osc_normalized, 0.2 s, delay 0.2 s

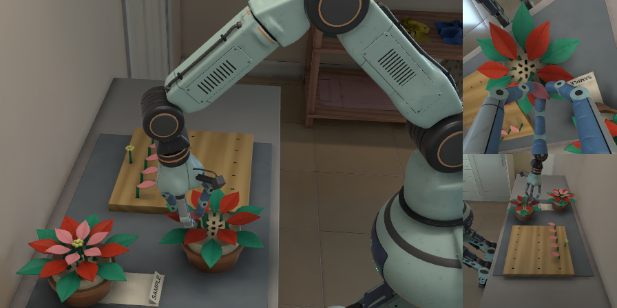R 450 85 145, -18 -8 -98, 82 54 -19, 22, tips 0 -18 146, 16 10 146, -17 10 147. Base. Camera 318 1021 976, 5 -81 -59, -100 -7 2

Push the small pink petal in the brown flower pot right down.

[-0.030, -0.012, 0.010, 0.049, -0.107, -0.010, 0.69, 0.000, 0.000, 0.000, 0.000, 0.000, 0.000, 0.000, 0.000, 0.000, 0.000, 0.000, 0.000]
